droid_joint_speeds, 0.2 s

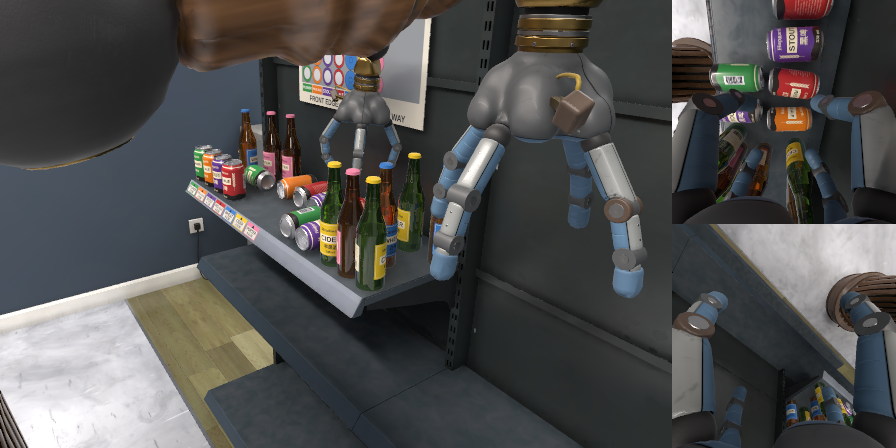R joints 94 90 -79 106 93 -101 -77, 504 -646 298, 0 0 -100, 0 100 0, 195, tips 0 -110 179, 109 0 179, 0 109 179, -109 0 179. L joints 11 97 -106 68 100 -83 -75, 793 3 178, -2 10 -99, 65 76 6, 107, tips 0 63 179, 63 0 179, 0 -63 179, -63 0 179. Torso joints 516. Base. Camera 81 -921 502, 53 76 -38, 82 -57 1

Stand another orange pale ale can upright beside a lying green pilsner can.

[0.00, 0.00, 0.00, 0.00, 0.00, 0.00, 0.00, 0.00, 0.000, 0.000, 0.000, 0.000, 0.000, 0.000, 0.000, 0.000, 0.000, 0.000, 0.000, 0.000, -0.31, -0.10, 0.05, -0.40, -0.03, -0.10, -0.02, 0.45, 0.000, 0.000, 0.000, 0.000, 0.000, 0.000, 0.000, 0.000, 0.000, 0.000, 0.000, 0.000, 0.001, 0.000, 0.000, 0.00]
